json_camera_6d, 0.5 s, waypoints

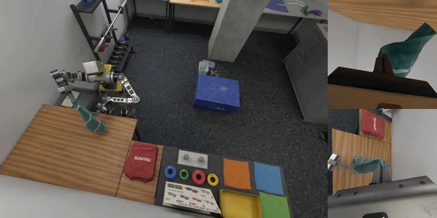R -689 -66 1085, 35 86 38, 8 37 -92, 4. L -706 63 1466, -58 78 -24, 81 52 -27, 3. Base. Camera 2361, 2 -48 -87
{"right": {"position": [-0.689, -0.066, 1.085], "rotation": [0.933, -0.354, -0.062, 0.080, 0.373, -0.924], "gripper": 0.004}, "left": {"position": [-0.706, 0.063, 1.466], "rotation": [0.080, 0.353, 0.932, 0.811, 0.521, -0.267], "gripper": 0.003}, "base": [0.000, 0.000, 0.000]}

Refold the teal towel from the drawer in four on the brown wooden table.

{"right": {"position": [-0.738, -0.080, 1.097], "rotation": [0.764, -0.495, 0.413, 0.564, 0.203, -0.800], "gripper": 0.005}, "left": {"position": [-0.660, 0.061, 1.435], "rotation": [0.187, 0.329, 0.926, 0.623, 0.689, -0.370], "gripper": 0.000}, "base": [0.000, 0.000, 0.000]}
